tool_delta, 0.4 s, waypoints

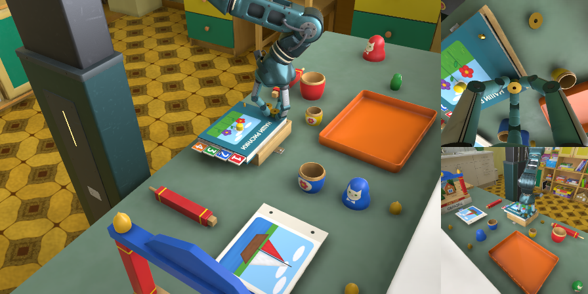R 99 596 878, 0 100 1, 99 0 -11, 21, tips 0 -19 153, 16 9 152, -17 10 152. Base. Camera 670, -5 63 78, 100 7 0

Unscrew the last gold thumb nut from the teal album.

R500501500501499393483t500517491i481489488m519489488 B500500500
